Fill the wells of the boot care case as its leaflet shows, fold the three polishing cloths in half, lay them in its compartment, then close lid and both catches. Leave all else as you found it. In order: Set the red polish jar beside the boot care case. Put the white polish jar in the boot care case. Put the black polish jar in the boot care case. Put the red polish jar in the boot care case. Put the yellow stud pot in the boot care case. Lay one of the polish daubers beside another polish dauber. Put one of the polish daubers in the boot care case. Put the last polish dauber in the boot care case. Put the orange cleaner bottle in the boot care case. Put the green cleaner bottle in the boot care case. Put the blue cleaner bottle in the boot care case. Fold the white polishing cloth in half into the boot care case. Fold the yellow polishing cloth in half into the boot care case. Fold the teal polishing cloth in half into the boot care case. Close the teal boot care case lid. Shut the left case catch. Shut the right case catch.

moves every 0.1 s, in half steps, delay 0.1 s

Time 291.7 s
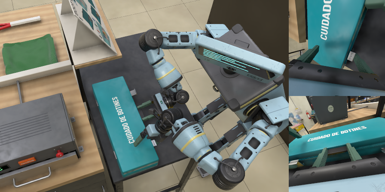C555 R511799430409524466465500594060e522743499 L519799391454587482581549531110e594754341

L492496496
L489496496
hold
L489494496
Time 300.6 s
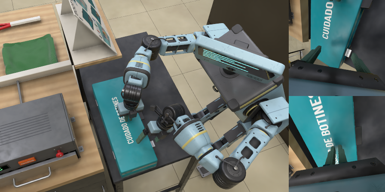C555 R497794420490599497593510535011e522749495 L521793392455588483582548532097e594751342

R500480533495500514513 L500474520503500490492
R502482543492500516500 L486480528504500492500
R508492554493498518516 L476494538503500490492
R510500563493498520500 L469502546504500489500
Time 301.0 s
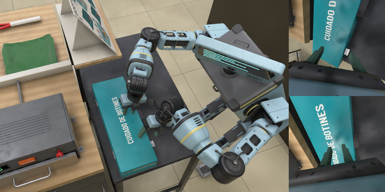C555 R498788427479598492591522534031e520746506 L520786396460591485585542532081e591747346

R511502564491500522517 L464506549504500489492
R512504566491500522500 L464508549504500489500
R512502566491500522516 L464506549504500489492
R512502566493500520500 L464506549504500489500
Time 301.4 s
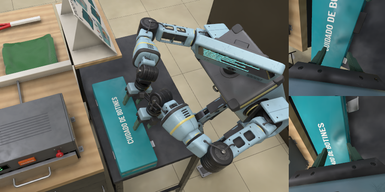C555 R500789441464592486586538533063e519747524 L513787406468594488588534534065e582747356

R512502566493500520516 L463506550504500489492
R512502566491498522500e517504580 L464506549504500489500e469496566
R512502566491498522514 L464506549503500490492
R511502564491500522500 L466506548503500490500
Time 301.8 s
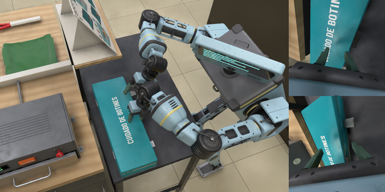C555 R502789455450584480579554530093e521749542 L505789417476597491590525535049e574747370

R510506560493500520505 L470508543504500492492
R505512544495500516500 L476510531505500494500
R502516526497500512500 L484512522504500495492
R497522512497500510500 L491514512500500497500
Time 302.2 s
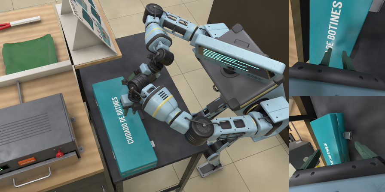C555 R504790467438574476569567527110e526752556 L499790426483598493592518535033e569748383

R495524506496500508500 L494516505499500498492
R492528503498500507500 L495516504
R492526503498500507500 L495516504502500499492
R494526502496500508500 L495516504
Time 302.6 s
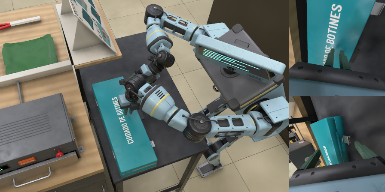C555 R503795469433570474565572526110e527756559 L497793428485599493592517535017e568750387

R494524502496500508500 L495516504500500497497
R494522502498500507500 L497514502500500497500
R495518504498500504500 L497512502
R497514502500500503500 L498508501
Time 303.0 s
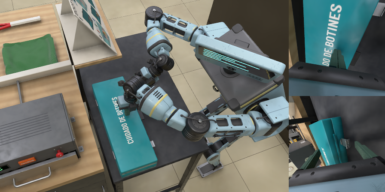C555 R502800470429565473561576524110e528760560 L496797429486599494592515535000e567752389

Re500498500
hold
hold
hold
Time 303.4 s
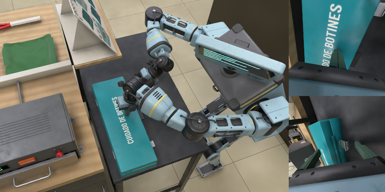C555 R502802470429564472560577524110e528761561 L496797429486599494592515536000e567752389

R492502493498502504500
R485504486496502508500
R481506484
R479504488
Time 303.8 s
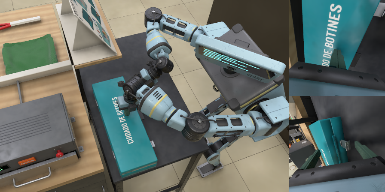C555 R500803469426562472558579522110e527762559 L496797429486599494592515536000e567752389

R482498493
R490496497500500497500
R495494496502500493500
R496492498504500492500
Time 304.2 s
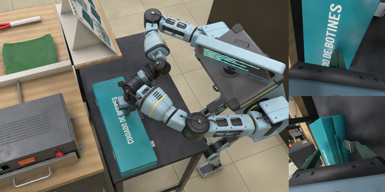C555 R497803467427562472558579522110e526762558 L496797429486599494592515536000e567752389

R496490498504500489500 L500504500
R493492498504500489500 L500506500
R493492498503500490500 L500508500
R493492498503500490500 L500510500
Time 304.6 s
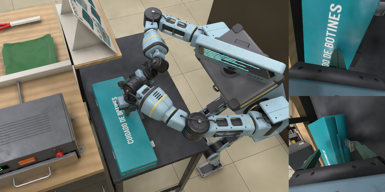C555 R496801467432568474564573524110e526759557 L496798429486599494592515536000e567753389

R492494496506500491500
R490494497506500491500 L500512500
R488496497504500489500 L500514500
R486498495503500490500e497486490 L500516500
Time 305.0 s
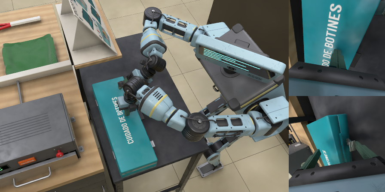C555 R494799466437574476569568527110e525757555 L496798429486599495592515536000e567753389

R486498495503500490500 L500520500
R488498494504500489500
R488498494504500489500 L500522500
R486498495503500490500
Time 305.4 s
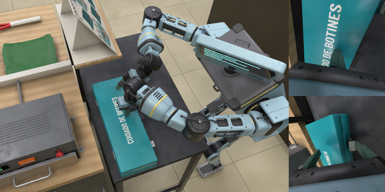C555 R492799465444580479575560529110e524755553 L496798429486599495592515536000e567753389

R488500497503500490500
R486500495504500489500
R487500492504500489500
R486500495503500490500
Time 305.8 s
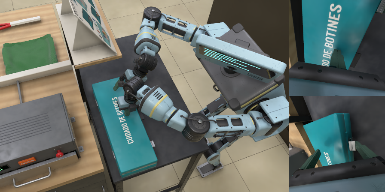C555 R490798464449584481578554530110e524754551 L496798429486599495592515536000e567753389

R486500495
R486498495500500500500
R484498495
R482496493
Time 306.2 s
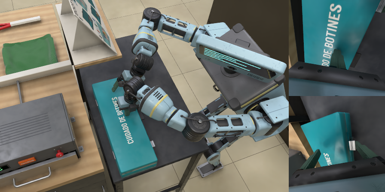C555 R489799464454587482581549531110e523754549 L496798429485599494592516536000e567753389

R482496493
R482498493
hold
hold
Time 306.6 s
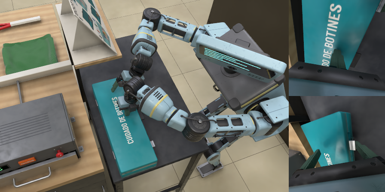C555 R488799464455588483582548531110e523754548 L496798429485599494592516536000e567753389

R490498497
R497498500 L500520500
R505496504 L500516500
R512496506 L500512500
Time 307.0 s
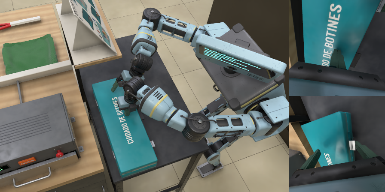C555 R488799464454587483582549531110e523754549 L496798429485599495592516536000e567753389

R515496506 L500506500
R511496504 L500502500
L500500500
R503500500
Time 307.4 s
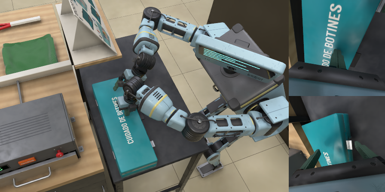C555 R491797465453586482581550531110e524753551 L496798429486599495592515536000e567753389

hold
hold
R501500502 L500500500
R504498502502500499500 L502496499500500500511
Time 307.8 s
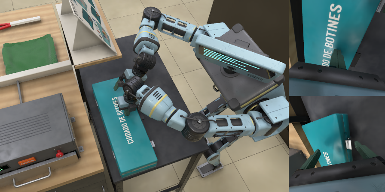C555 R491797465453586482581550531110e524753551 L496797429486599494592515536000e567753389

R509492506502500496500 L505486494
R516484508502500496500 L509476488500500503519
R523480510504500495500 L513468488
R527478512502500493500 L518462484498500504513
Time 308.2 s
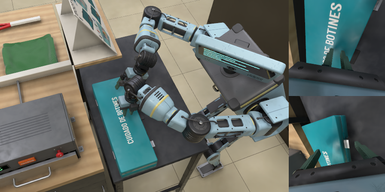C555 R494795466455588483582548531110e524752551 L498794427485599494592516535023e568751387

R528480514502500493500e507482510 L527466480498500504500e518474457
R528482517502500493500 L540472473498500504511
R529484516504500492500 L553480468
R529484516504500492500 L562484463500500503511
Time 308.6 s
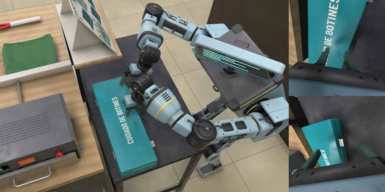C555 R500791469460590485584543532110e525749554 L505787422482598493592519535047e571747378

R526486515502500493500 L567490462
R526484515502500493500 L570490463500500503511
R528484517502500493500 L572490463
R528486517502500493500 L571490462498500501510e542494439
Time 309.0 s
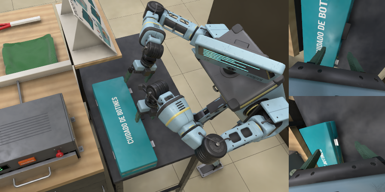C555 R506787473464592486586538533110e527748556 L519785414480598492591522535069e578746362

R528486517502500493500 L570490463498500501500e546490441
R528486517504500492500 L570490463498500501511
R526484515504500492500 L570490463498500501500
R528486514502500493500 L570492463498500501511
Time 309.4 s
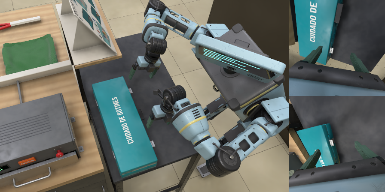C555 R512784476469594488588533534110e528746558 L534782406478597491591524535090e588745350

R529486516502502493500 L570490463500500503500
R528486517502502493500 L570490463500500503508
R524486515504500495500 L560492467
R518490511502500496500 L550492473
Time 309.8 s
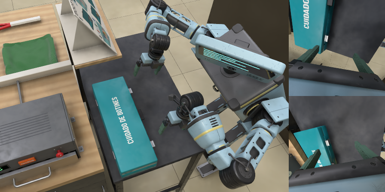C555 R518781479473596490590528534110e530745560 L549781398475597491590526535109e599745339

R512494506 L532496483500500500500
R505496504500500497500 L514498492
L505500496
hold
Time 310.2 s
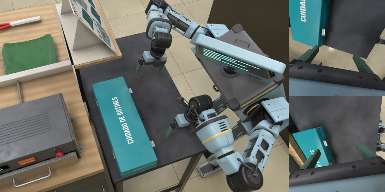C555 R520780481476597491590526534110e530744560 L555780395475596491590527535109e605745335

L500500500
hold
hold
hold
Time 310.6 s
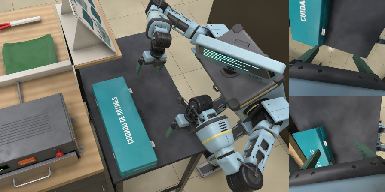C555 R520780481476597491590526534110e530744560 L555780395475596491590526535109e605745335

hold
hold
hold
